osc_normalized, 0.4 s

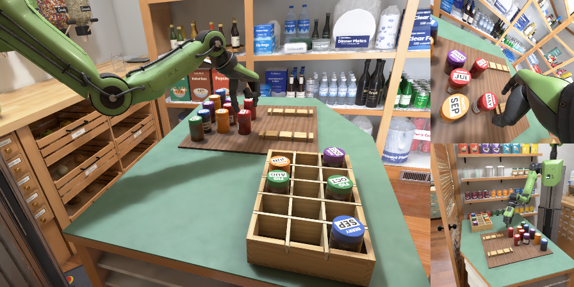R 650 -206 1010, 1 -13 -99, 100 5 0, 35, tips 15 13 124, 15 81 125, 7 44 74, -10 40 66. Base. Camera 204 -860 1293, 40 79 -46, 87 -48 -8

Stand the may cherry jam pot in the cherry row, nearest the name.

[0.017, 0.081, -0.005, -0.007, 0.001, 0.081, 0.28, 0.000, 0.000, 0.000, 0.000, 0.000, 0.000, 0.000, 0.000, 0.000, 0.000, 0.000, 0.000, 0.000, 0.000, 0.000]
